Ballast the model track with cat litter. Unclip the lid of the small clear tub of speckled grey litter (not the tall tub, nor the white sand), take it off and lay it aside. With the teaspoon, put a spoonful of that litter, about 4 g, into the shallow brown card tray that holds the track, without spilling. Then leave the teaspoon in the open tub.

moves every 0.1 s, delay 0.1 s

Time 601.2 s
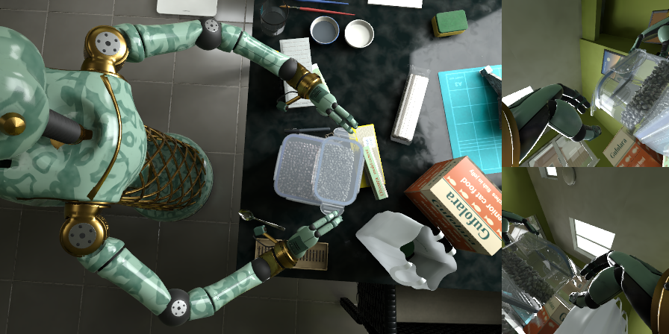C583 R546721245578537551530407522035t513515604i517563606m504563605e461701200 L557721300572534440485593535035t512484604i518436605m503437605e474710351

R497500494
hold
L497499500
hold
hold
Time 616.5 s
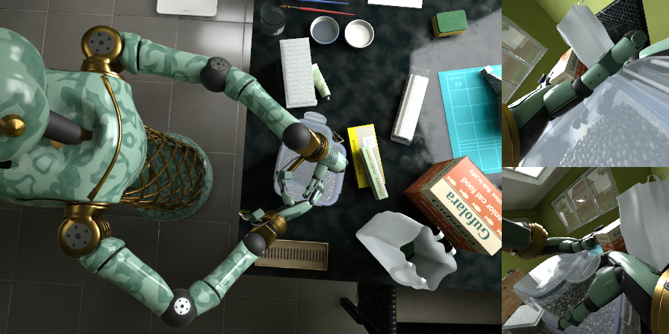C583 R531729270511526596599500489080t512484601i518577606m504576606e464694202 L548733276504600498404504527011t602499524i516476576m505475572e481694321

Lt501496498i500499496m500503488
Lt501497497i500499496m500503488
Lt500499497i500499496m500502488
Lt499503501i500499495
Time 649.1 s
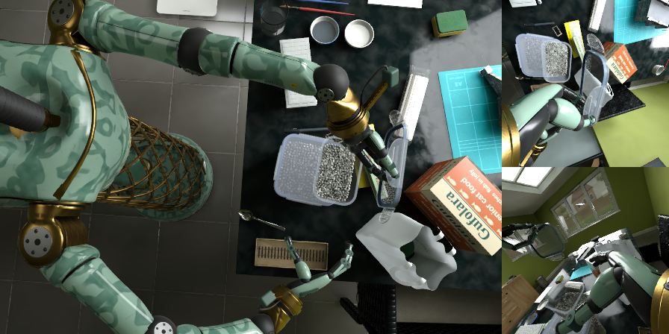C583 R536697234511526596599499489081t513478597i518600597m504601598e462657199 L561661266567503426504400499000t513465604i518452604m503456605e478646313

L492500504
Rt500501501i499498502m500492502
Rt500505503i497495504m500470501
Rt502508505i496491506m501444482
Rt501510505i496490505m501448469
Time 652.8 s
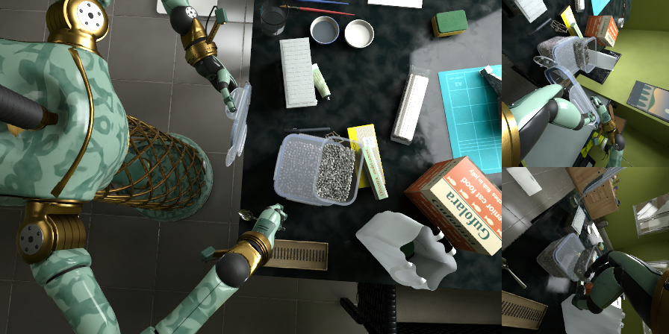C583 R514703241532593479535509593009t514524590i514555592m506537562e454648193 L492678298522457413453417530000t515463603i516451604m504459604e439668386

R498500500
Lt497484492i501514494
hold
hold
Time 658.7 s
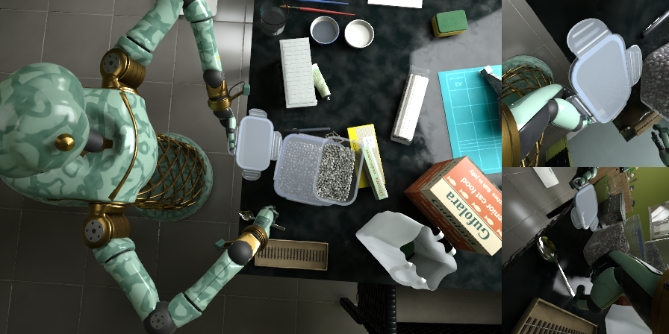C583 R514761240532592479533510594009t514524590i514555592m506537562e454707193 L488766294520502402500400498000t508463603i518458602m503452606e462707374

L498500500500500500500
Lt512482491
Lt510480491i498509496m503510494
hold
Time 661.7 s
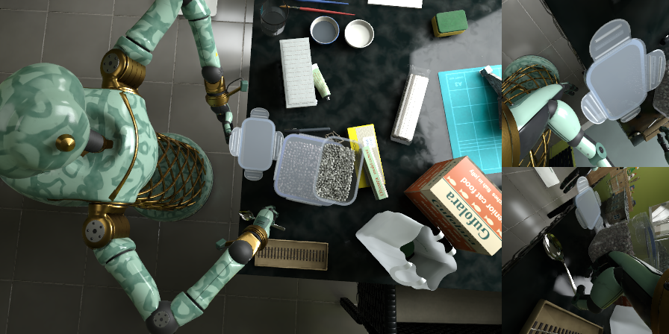C583 R514766240532592479533510594009t514524590i514555592m506537562e454708193 L485770300519503402502400497080t513531589i518390590m503389591e460707376

R498512500 L490499526
R499511500 L491497529
R499509500 L492496531
R499506500 L493496529
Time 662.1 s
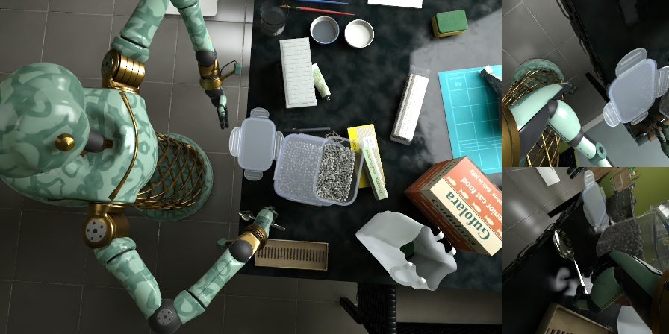C583 R514771240532592479534510594009t514524590i514555592m506537562e455710193 L481769312519503402502400497080t513531589i518390590m503389591e453701379

L494497523
L496498515
Ri500501500
Ri500502501
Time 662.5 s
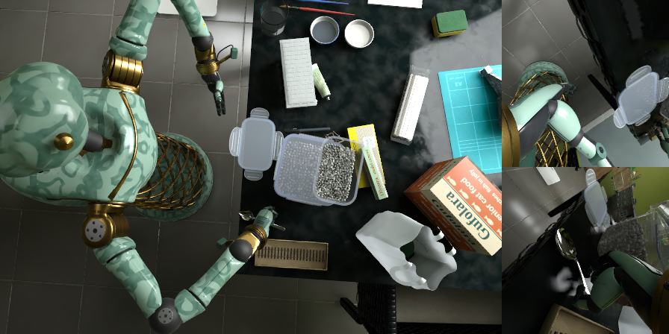C583 R514772240532592479534510594009t514524590i515554591m506537562e456710193 L479768321519503402502400497080t513531589i518390590m503389591e449696380

hold
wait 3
L501499499
Ri499503501
Ri499503502
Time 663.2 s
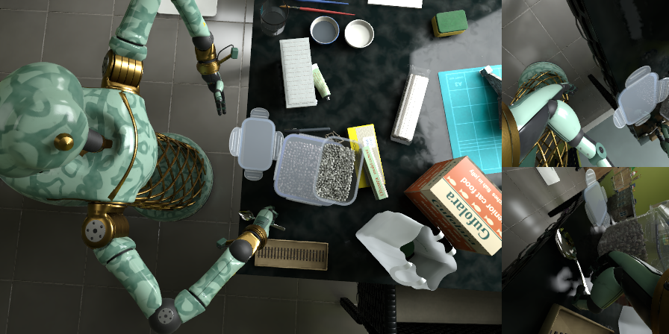C583 R514772240532592479534510594009t514524590i515555591m506537562e456710193 L480768320519503402502400497080t513531589i518390590m503389591e449696379

L499500500
hold
R499502500499500500500t500504500i500498501
Rt500505500i500496501
Ri500496500
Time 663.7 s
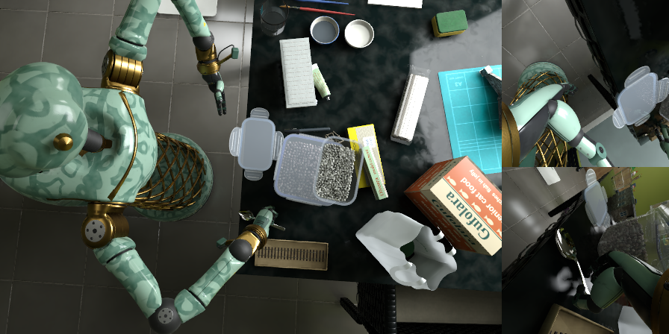C583 R514772240532592478534510594007t514526590i515554591m506537562e456710194 L480768320519503402502400497080t513531589i518390590m503389591e449696379

Ri500495500
Ri500495500
Rt500501500i500496501
Rt500496500i500496501
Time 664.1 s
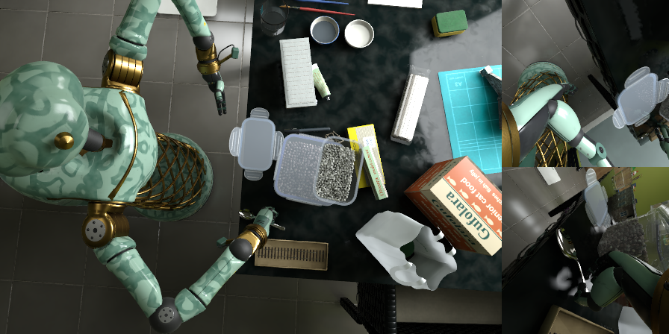C583 R514772240532592478534510594001t514529590i515548591m506537562e456710194 L480768321519503402502400497080t513531589i518390590m503389591e449696379

Ri500496501
Ri500496500
Rt500502500i500500499
Rt500505499i500499499m500500498
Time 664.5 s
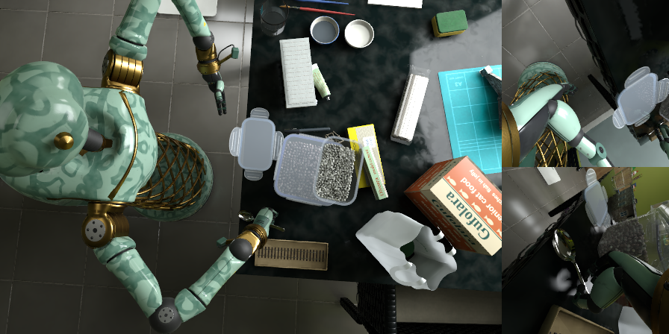C583 R514772240532592478534511594002t514525590i516544591m506537562e456710194 L480768321519503402502400497080t513531589i518390590m503389591e449696379

Rt501506498i501498498m500500497
hold
Rt501504499i501497499m500500497
hold
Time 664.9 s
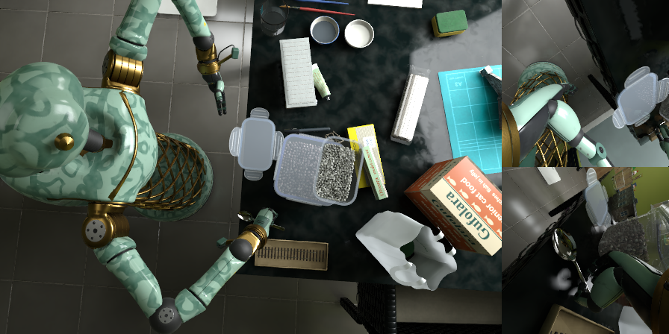C583 R514772240532592478534511594000t515529590i517544590m506537560e456710194 L480768320519503402502400497080t513531589i518390590m503389591e449696379

Ri500497500m500500497
hold
Rt500503499m500500497
hold
Rt500504499i500497500m500500498
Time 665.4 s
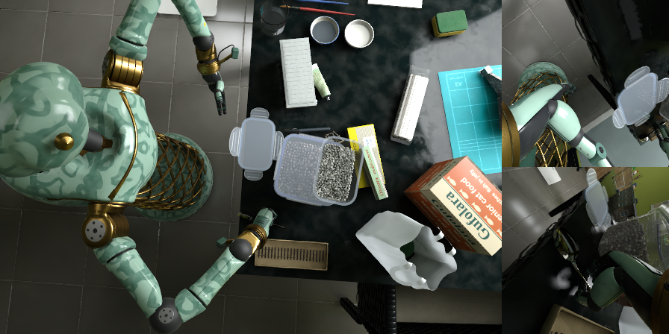C583 R514772240532592478534511594000t515530590i517542590m506537555e456710194 L480768320519503402502400497080t513531589i518390590m503389591e449696379

Rm500500498
Rt501505498i501496499m500501498
Rt501509496i501494496m500501499
Rt502510495i502492495
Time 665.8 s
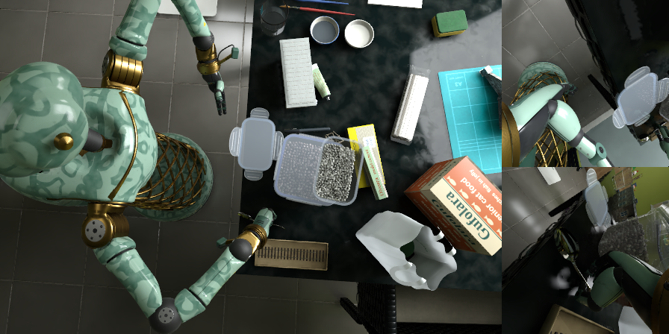C583 R514772240532592478534511594000t514531590i517541590m506538553e456710194 L480768321519503402502400497080t513531589i518390590m503389591e449696379

R498498499t502511495i501492495
R498495499
R499492500t502507496i501494497
R499491500t501504498i500497499
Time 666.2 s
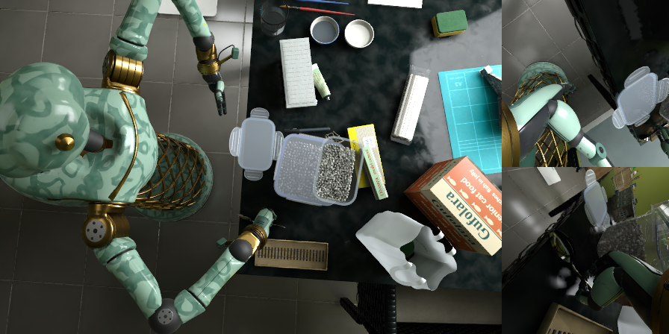C583 R514771240532592478534511594000t514532590i516541590m506538553e455710193 L480768320519503402502400497080t513531589i518390590m503389591e449696379

R499490500
R499489500
R499490500i501496498
R498491500
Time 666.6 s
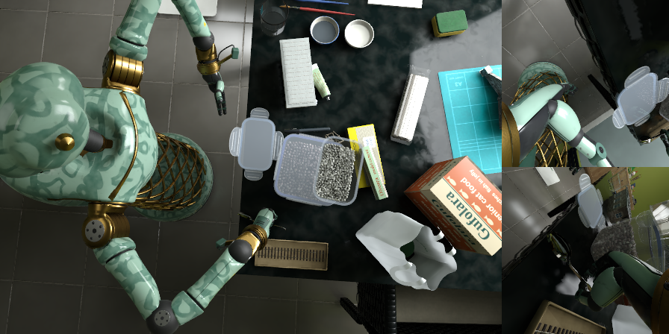C583 R514766240532592478534511594000t514531590i516542591m506538553e455708193 L480768320519503402502400497080t513531589i518390590m503389591e449696379

R498494500
hold
hold
hold
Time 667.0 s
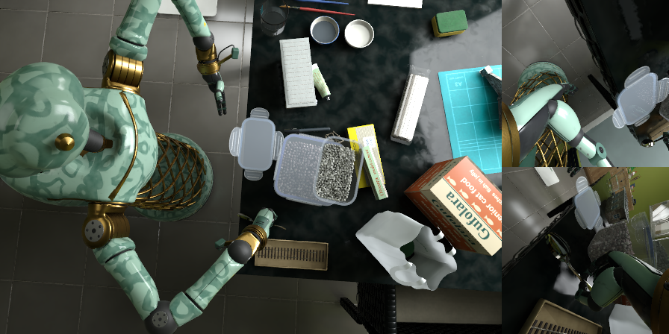C583 R514764240532592478534511594000t514531590i517542591m506538553e454707193 L480768320519503402502400497080t513531589i518390590m503389591e449696379

R499490499500502501500
R499478499500505501500
R500471500500508501500
R500467501500510502500e501488504
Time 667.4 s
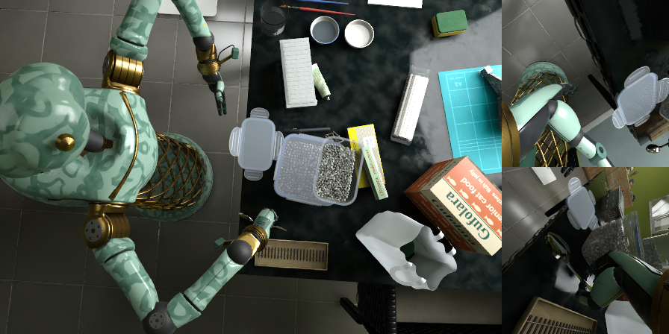C583 R514758240530592476538511592000t514531590i517542591m506538553e454705193 L480768320519503402502400497080t513531589i518390590m503389591e449696379

R502467502500514503500
R504468504500518504500
R506468507500522505500
R508469508500526505500
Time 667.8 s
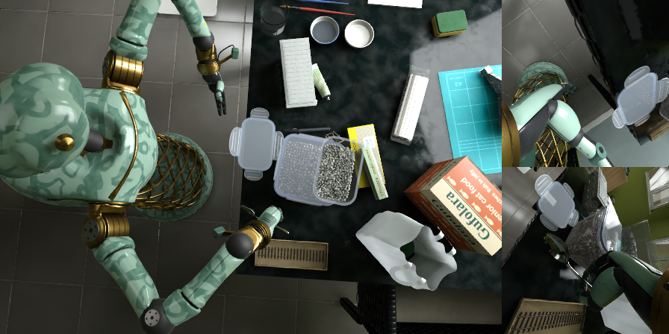C583 R516743241518594470558514580000t514531590i517542591m506538553e455698196 L480768320519503402502400497080t513531589i518390590m503389591e449696379

R508473509500527505500
R507478509500525505500
R506483510500525505500e514489528
R505487511500525505500
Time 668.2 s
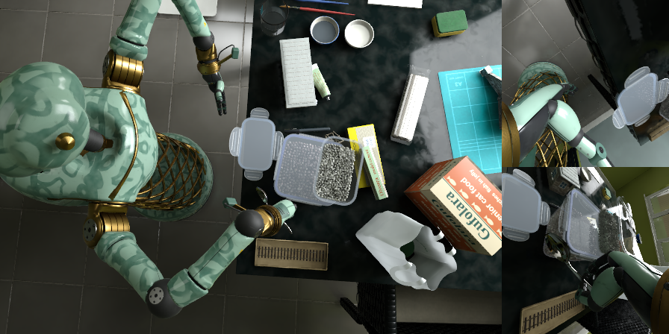C583 R519732245497594467584520551000t514531590i517542591m506538553e460688208 L480768321519503402502400497080t513531589i518390590m503389591e449696379

R504492512500525504500t502504499i500495497
R504496513500525504500
R503499515500525505500
R502502515500524505500
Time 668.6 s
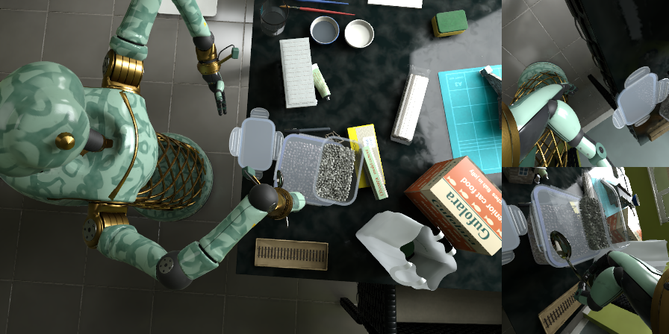C583 R521729251477593472595528515000t515531591i516542591m506538553e465684221 L480768321519503402502400497080t513531589i518390590m503389591e449696379

R502504514500523504500
R501505512500520504500t501505497i501496497
R500507508500514503500
R499510504500508501500
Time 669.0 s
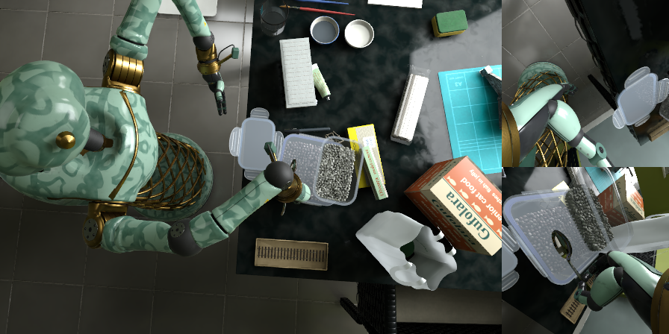C583 R521730258463591481592535484000t515531591i516541591m506538553e470686236 L480768321519503402502400497080t513531589i518390590m503389591e449696379

R498512501t501505498
R498513499
R498508499501500500500
hold
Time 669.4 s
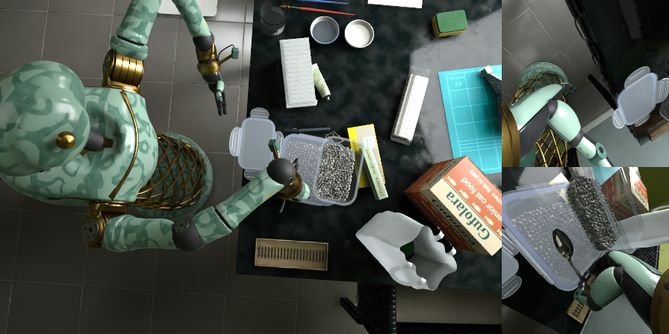C583 R521736259461591483591535480000t515531591i516542591m506538553e471689238 L480768320519503402502400497080t513531589i518390590m503389591e449696379

R498500499
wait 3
R498500498
R498500497
hold
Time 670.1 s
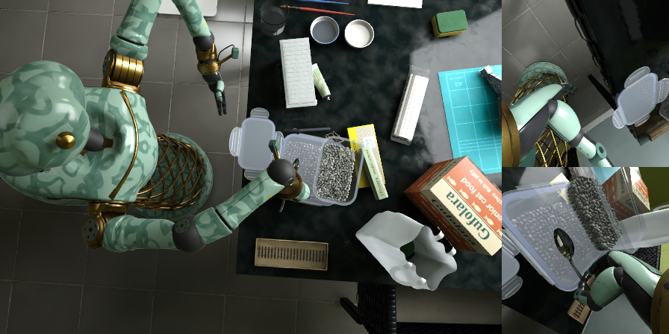C583 R521736259461591484591535480000t515531591i516542591m506538553e471689238 L480768321519503402502400497080t513531589i518390590m503389591e449696379

hold
hold
Rt500502499i500498499
Rt501500500i500499500
Rt500498500i500501500
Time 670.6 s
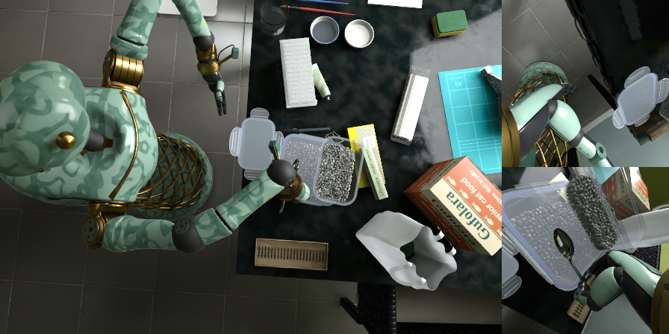C583 R521736259461591484591535480000t515530591i516542591m506538553e471689237 L480768321519503402502400497080t513531589i518390590m503389591e449696379

Rt500497500i500503500
Rt500496500i500504500
Rt500493500i499511500m500499502
Rt499494500m500499505
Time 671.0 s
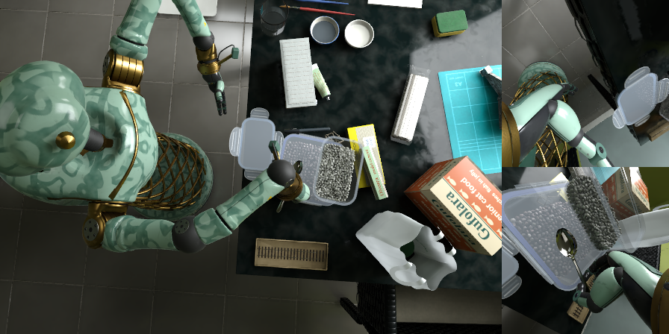C583 R521736259461591484591535480003t515527591i516546591m506538553e471689237 L480768321519503402502400497080t513531589i518390590m503389591e449696379

Rt499498499m500498506
Ri499505501m500499506
Rt500502500i499504501m500500504
Ri499504501m500501503
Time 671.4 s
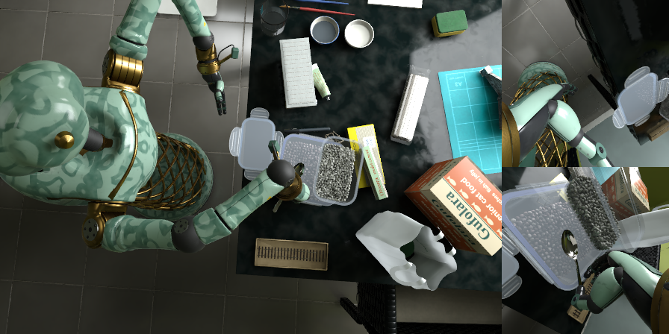C583 R521735259461591484591535480009t514523590i515553591m506536560e471689237 L480768321519503402502400497080t513531589i518390590m503389591e449696379

R498500499i499503501
R498498499i499503501
R499497498
R498496499i500499500
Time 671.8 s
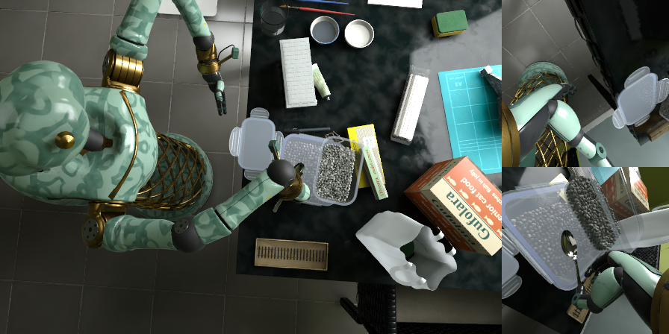C583 R522735259461591484591535480010t515524591i514557592m506537562e471689238 L480768320519503402502400497080t513531589i518390590m503389591e449696379

R497495499i500498500
R496490498e501502503
R493483497e499498502
R486477494e494490495
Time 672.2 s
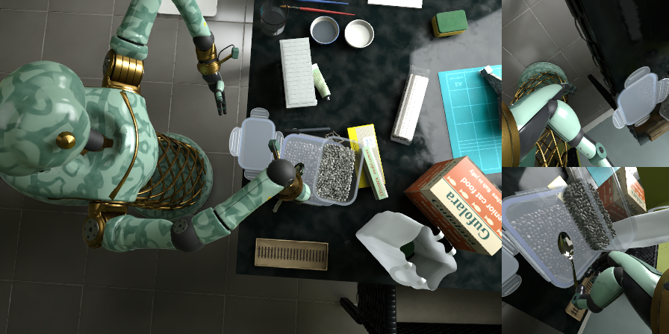C583 R521731258461591484591535480009t515524591i514555592m506537562e470688238 L480768321519503402502400497080t513531589i518390590m503389591e449696379

R476473491e489482485
R476478492
R487490495
hold
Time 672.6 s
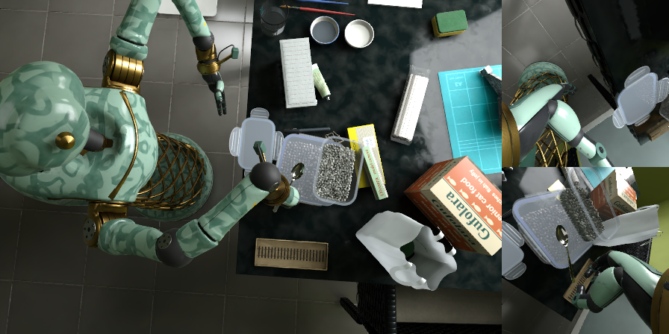C583 R513721256462591484592535480009t515524591i514555592m506537562e466681232 L480768320519503402502400497080t513531589i518390590m503389591e449696379

hold
hold
R498500499
hold
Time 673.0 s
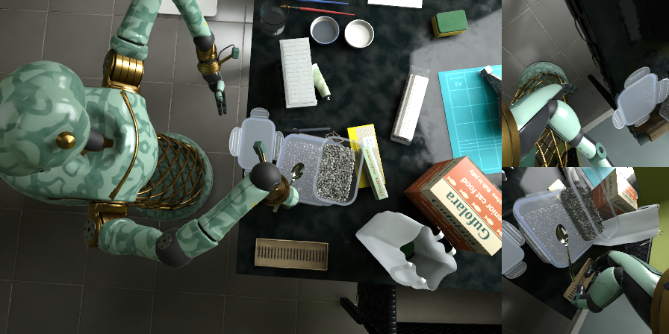C583 R513721256461591484591535480009t515524591i514555592m506537562e466681232 L480768321519503402502400497080t513531589i518390590m503389591e449696379

Rt500497503i500503504m499500504
Rt500488511i500514512m499501518
Rt500476513i500526512m498518535
Rt499473509i502526507m498546537
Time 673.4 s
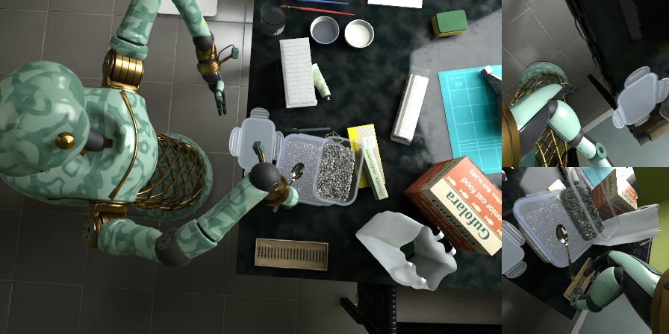C583 R513721256461591484591535480021t515517598i514565601m505536574e465681232 L480768320519503402502400497080t513531589i518390590m503389591e449696379

Rt499478503i504519501m499545524
Rt498488500m500534508
Rt499494499m500517500
Rm500508499
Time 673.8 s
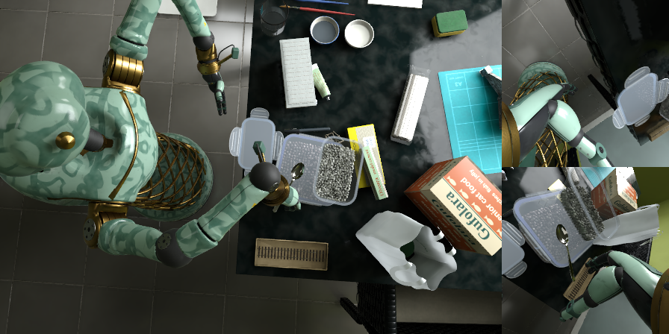C583 R513721256461591484591535480081t513491604i517588605m503584606e466681232 L480768321519503402502400497080t513531589i518390590m503389591e449696379

R497499499498499500500t500504501i500496501m500497499
R491497501492489502500t500512501i500488501m500489500
R484494502486478505500i500490500m500488500
R481493503482473506500t500511500i500493499m500488500
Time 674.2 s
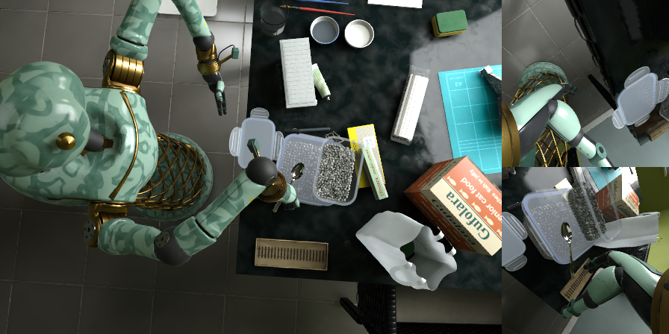C583 R511720256462588471592536488069t513498605i517578607m503581605e465680233 L480768320519503402502400497080t513531589i518390590m503389591e449696379

R481494503481473506500t500510500i500494499m500488500
R482496502482473506500t500511500i500490500m500488500
R483497501482473507500t500511500i500489500m500488500
R484498501482473507500t500510500i500489500
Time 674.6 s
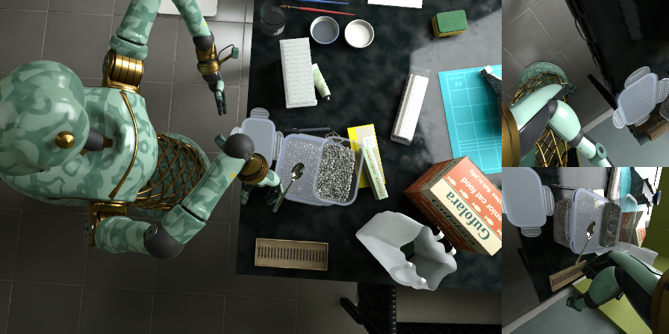C583 R504717256475571434588545515044t513511605i517568606m503567605e462676236 L480768321519503402502400497080t513531589i518390590m503389591e449696379

R485500501482473506500t500508500i500495500m500495500
R487503501483474506500t500503500i500495500m500496500
R490505500483474507500i500498500m500499500
R492506499482473507500t500505499i500494499m500497499
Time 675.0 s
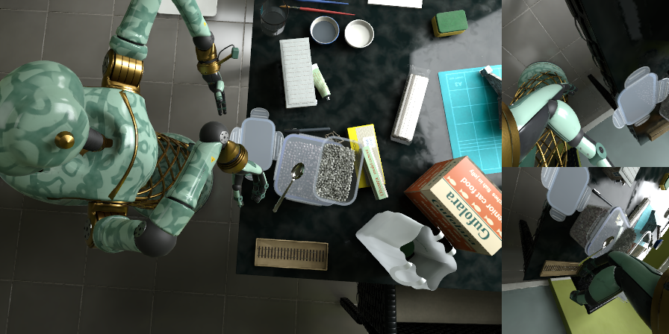C583 R499717256502548412573560535028t513519605i517560606m503559605e458672237 L480768321519503402502400497080t513531589i518390590m503389591e449696379

R493508499482473506500t500502500i500499500m500499500
R495511499482474506500e502502499
R498513498482474506500e504504498
R500515497483473506500e504504497
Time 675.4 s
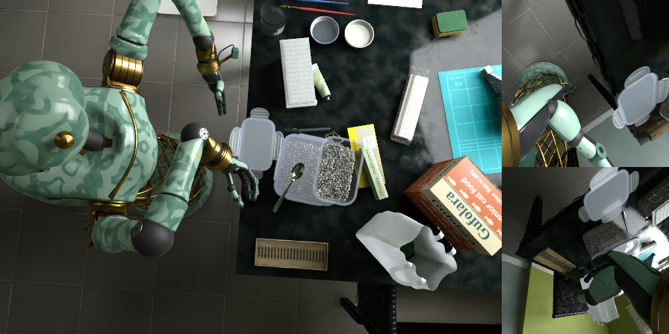C583 R498720256537524410550576541025t513521605i517558606m503558605e457672237 L480768321519503402502400497080t513531589i518390590m503389591e449696379

R502517496483473506500e504504496
R504519495482474507500e506505496
R505519495482474507500e507506495
R507520496482473506500e507507493
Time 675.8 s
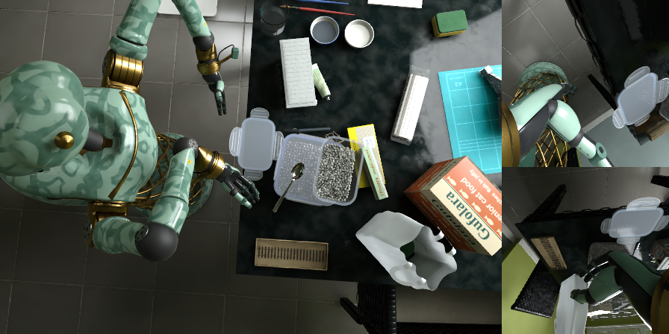C583 R501727255570506429526591533025t513521605i517558606m503558605e459673235 L480768320519503402502400497080t513531589i518390590m503389591e449696379

R508522495482473506500
R510522494482473506500
R509521495484475506500
R505513496490485504500
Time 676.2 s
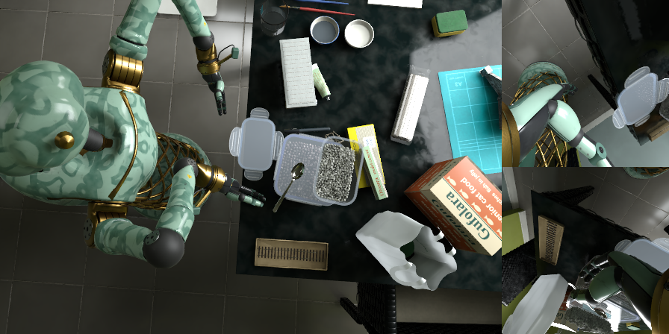C583 R506736254593498463508599513025t513521605i517558606m503558605e461676232 L480768321519503402502400497080t513531589i518390590m503389591e449696379

hold
hold
hold
hold
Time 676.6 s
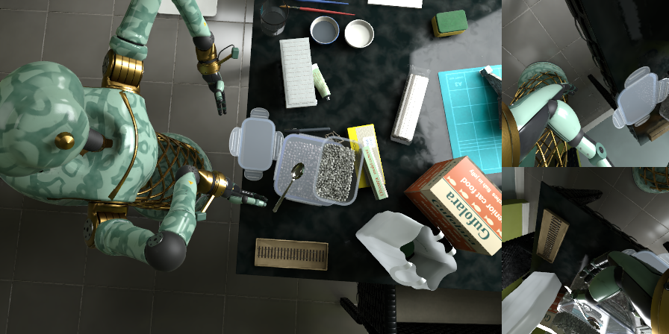C583 R507739254596498471504600508025t513521605i517558606m503558605e462677231 L480768321519503402502400497080t513531589i518390590m503389591e449696379

hold
R500500499
hold
hold
hold
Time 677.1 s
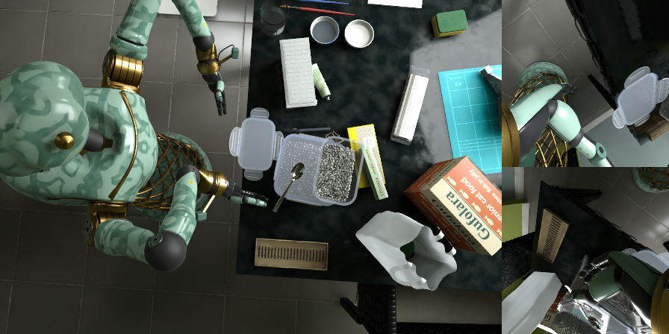C583 R508739254596498471504600508025t513521605i517558606m503558605e462677231 L480768320519503402502400497080t513531589i518390590m503389591e449696379

R505499498
R511499495
R513499494e503505492
R512499495
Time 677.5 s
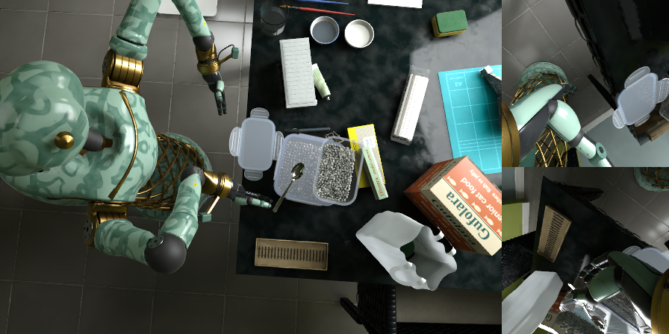C583 R511738253596498471504600508025t513521605i517558606m503558605e462677230 L480768321519503402502400497080t513531589i518390590m503389591e449696379

R511499495
R509499496
R505500498
hold
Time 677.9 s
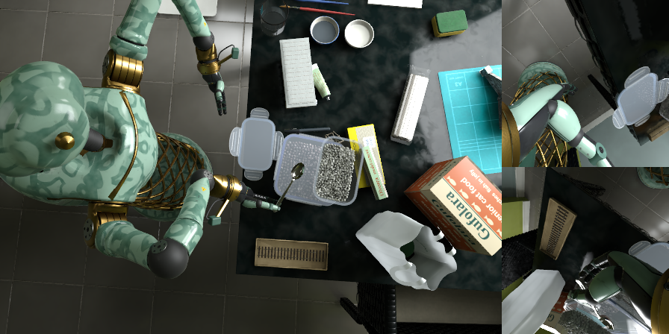C583 R516738252596498471504600508025t513521605i517558606m503558605e463679227 L480768321519503402502400497080t513531589i518390590m503389591e449696379

hold
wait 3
R498500500
hold
hold
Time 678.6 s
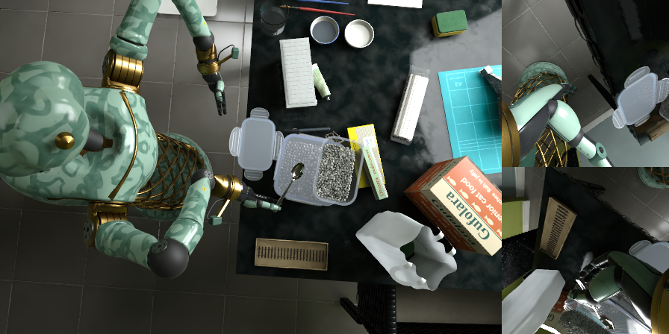C583 R516738252596498471504600508025t513521605i517558606m503558605e463679227 L480768321519503402502400497080t513531589i518390590m503389591e449696379

hold
Rt500506500i500494500m500495500
hold
Rt500506500i500493500m500494500
Rt500506500i500493500m500494500
Rt500506500i500493500m500494500
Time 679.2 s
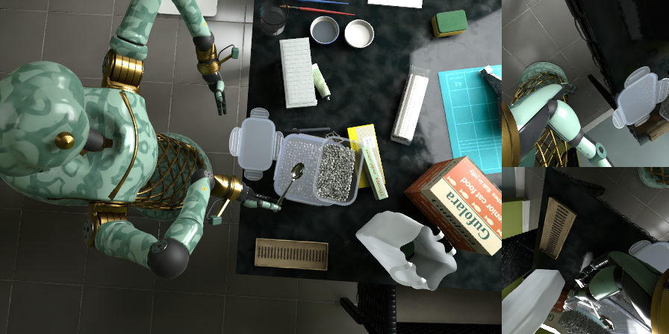C583 R516738252596498471504600508014t513526605i517552606m503553605e463679227 L480768321519503402502400497080t513531589i518390590m503389591e449696379

Rt500506500i500493500m500494500
Rt500506499i500493499m500494499
Rt499506499m500494499
Rt500505498i500495498m500499499
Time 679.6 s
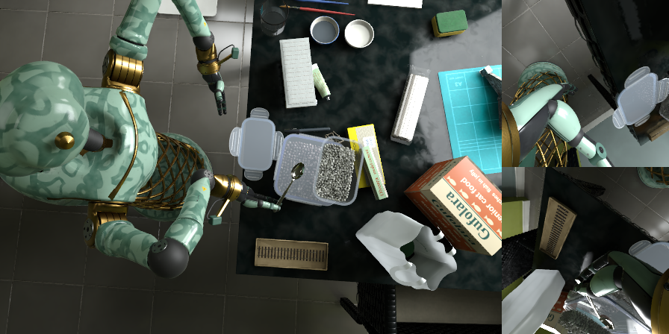C583 R516738252596498471504600508001t513532605i518545606m503546605e463679227 L480768321519503402502400497080t513531589i518390590m503389591e449696379

Rt501509497i500493498m500499499
hold
Rt501509497m500498499
hold
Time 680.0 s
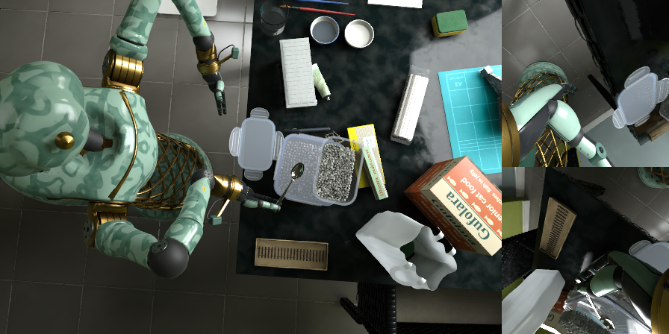C583 R516738252596498471504600508000t513533605i518544606m503545605e463679227 L480768321519503402502400497080t513531589i518390590m503389591e449696379

hold
Rt501514495i498490496m501496498
Rt502519492i498487494m501495497
Ri498487494
Rt503519492i498486494m500494498
Rm500495498
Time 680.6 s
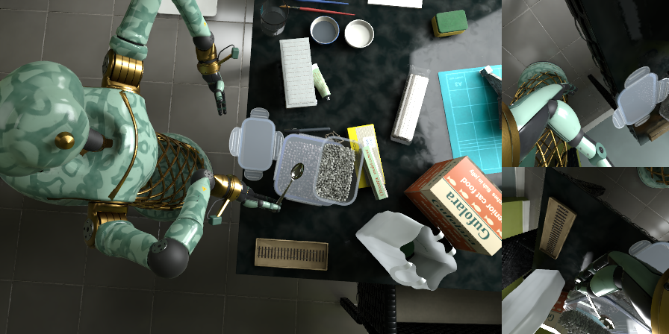C583 R516738252596498471504600508000t513534604i521542605m504544604e463679227 L480768321519503402502400497080t513531589i518390590m503389591e449696379

hold
R499499499
R499489499
R499478498500499500500
